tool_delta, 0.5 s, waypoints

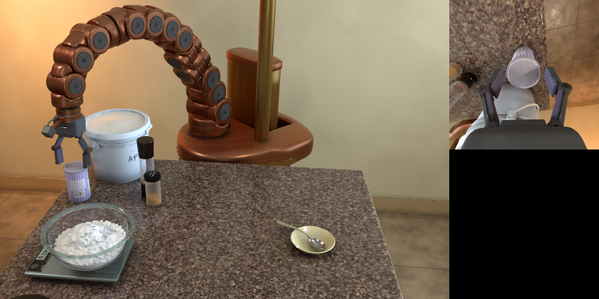R -415 651 1188, -2 99 -10, -97 0 25, 72. Camera 770, 0 46 89, 100 -1 0

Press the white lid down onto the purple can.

R499500514500500500457
